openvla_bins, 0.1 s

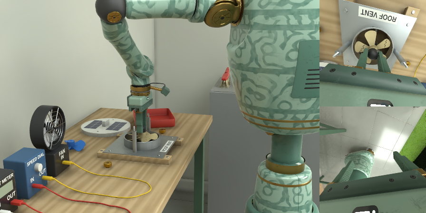R 608 59 1843, 1 96 27, 97 -8 24, 110. L -62 74 1477, 1 96 27, -31 26 -91, 27. Base. Camera 545, -1 -96 -27

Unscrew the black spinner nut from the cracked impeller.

128 128 128 128 128 128 255 128 128 128 127 85 116 1 128 128 128
